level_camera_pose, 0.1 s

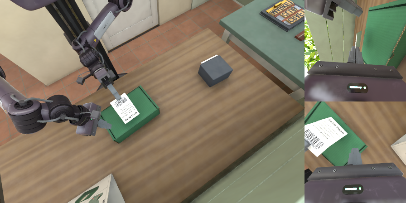R -240 592 164, 38 93 -2, -7 0 -100, 0. L -200 567 281, 56 35 -75, -20 94 28, 0. Base. Camera 732, -9 91 41, 100 9 0
R440648291538593498493500400000 L450642320556535425480594528000 B500500500

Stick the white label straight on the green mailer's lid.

R440648291538593498493500400001 L450642321556535424480594528000
